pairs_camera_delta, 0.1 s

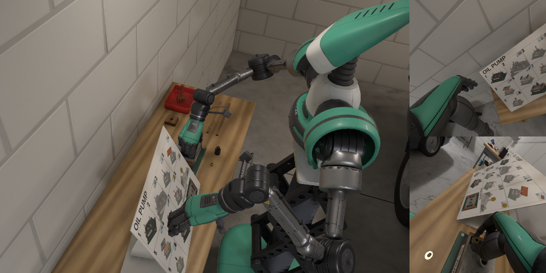R -47 66 1487, -11 73 67, -35 60 -72, 1, tips 15 35 124, 16 59 124, 7 43 68, -10 41 61, -22 40 55. L -16 215 943, -11 74 67, 99 14 0, 96, tips 15 12 123, 21 -106 124, 4 -106 125, -13 -107 122, -28 -104 102. Base. Camera 1132, 11 -74 -67

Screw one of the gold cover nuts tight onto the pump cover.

R: position x=-1 y=+1 z=-1 rotation rx=-2.8 ry=+19.7 rz=+17.8 grip=-1 thumb thumb_x=+2 thumb_y=+11 thumb_z=-3 index index_x=+1 index_y=-10 index_z=-3 middle middle_x=+0 middle_y=+1 middle_z=-2 ring ring_x=-1 ring_y=+1 ring_z=-2 little little_x=+0 little_y=+1 little_z=-2 | L: position x=+0 y=+0 z=+0 | base forward=+0 left=+0 turn_left=+0.0
